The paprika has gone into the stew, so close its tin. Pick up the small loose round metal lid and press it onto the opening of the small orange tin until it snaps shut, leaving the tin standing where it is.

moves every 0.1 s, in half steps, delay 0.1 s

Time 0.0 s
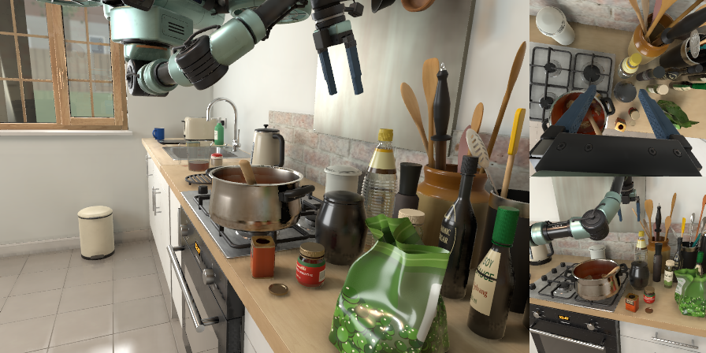C513 R546495452533593515544499410080e468484428

hold
R493510493
R485526480500500500495e471506478
R476542466e448506465
R468554455500500500496e429508458
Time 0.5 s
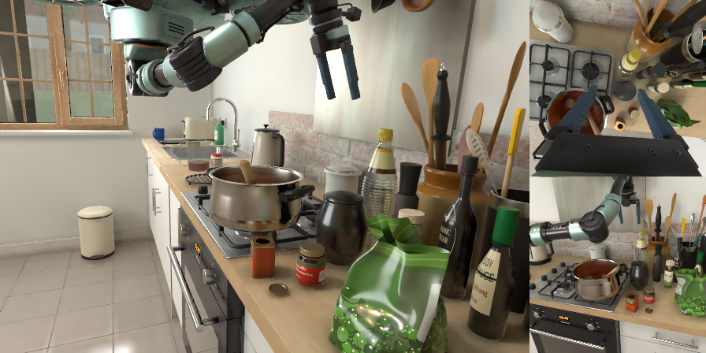C513 R543500447533593514544499410075e462485424

R463566446500504500500e425516459
R462570440502510498497
R462574436502512498500
R465576435500514498496
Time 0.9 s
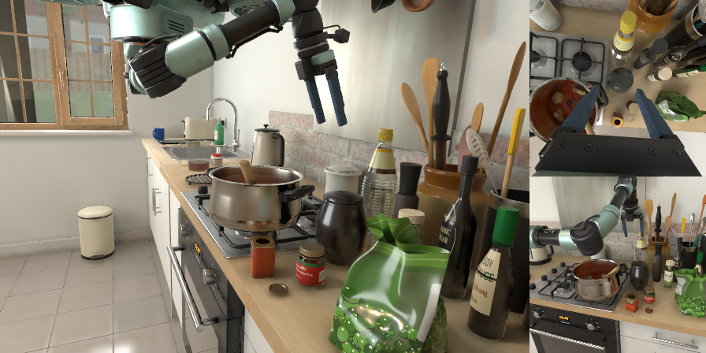C513 R534516435535593513538499408068e447492416

R465572435500514498500
R465572435502514500496
R465574435502514500500e450556499
R464574437500512498496
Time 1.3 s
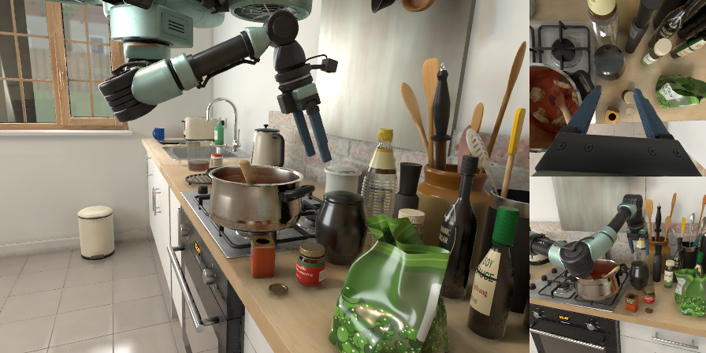C513 R527532420537592510528500404060e434504415

R464576438500512498500
R464576438500514498497
R462578442500514498500
R461580448500514498500
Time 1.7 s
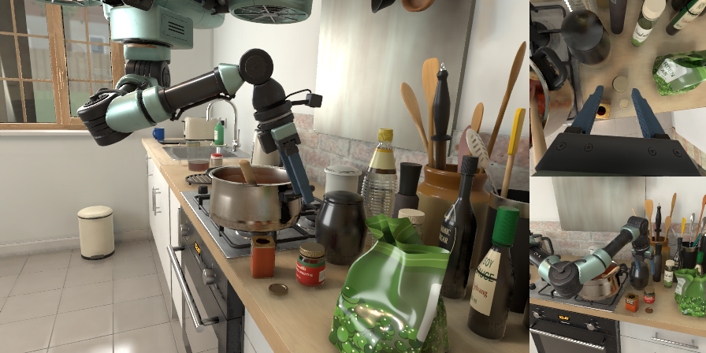C513 R519549407540592507518500402053e423514417

R460584454500512500500
R459588462500510500500
R467584475
R479576489e483542524
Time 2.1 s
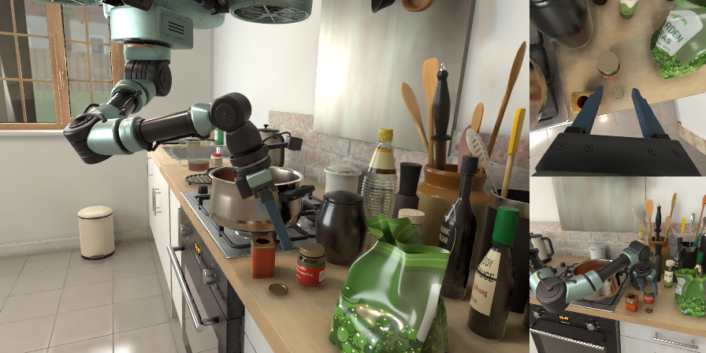C513 R510568399540591505511500401053e415524421

R490562497
R498548500
R500528498
hold
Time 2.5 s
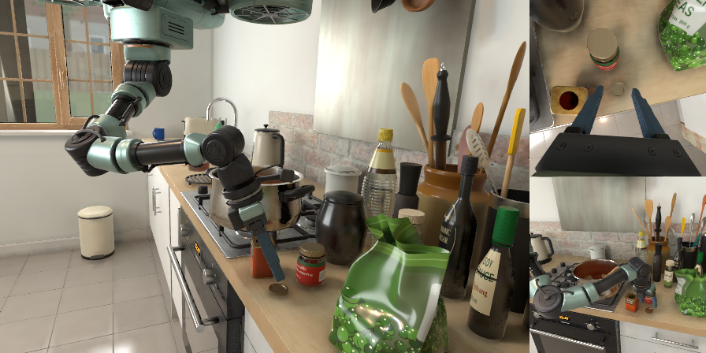C513 R509579398540591505511500401053e414529424

hold
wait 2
R504512501500502500497
R508524501500502500495
R508528501
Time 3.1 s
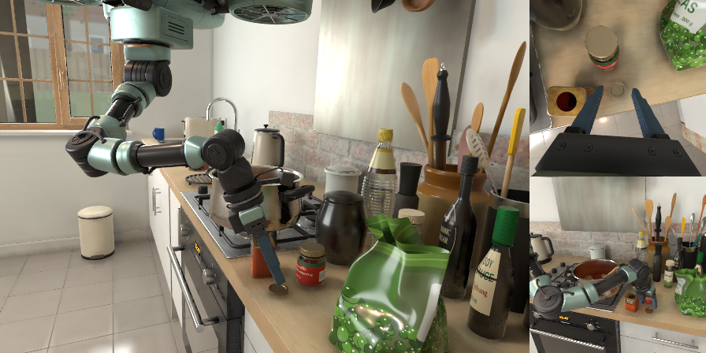C513 R510581398540591504511500401048e415530425

R506526501
R506520501
R504514501500500500497
R502508500
